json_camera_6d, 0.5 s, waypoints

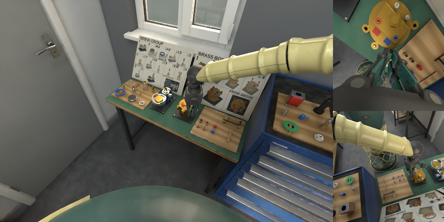R 131 1 852, 0 68 74, 100 6 -6, 8. Camera 1472, 0 -67 -74
{"arm": {"position": [0.131, 0.001, 0.852], "rotation": [0.090, -0.735, 0.672, 0.996, 0.065, -0.062], "gripper": 0.008}}

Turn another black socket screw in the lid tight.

{"arm": {"position": [0.117, -0.004, 0.857], "rotation": [0.759, -0.480, 0.440, 0.651, 0.561, -0.512], "gripper": 0.018}}
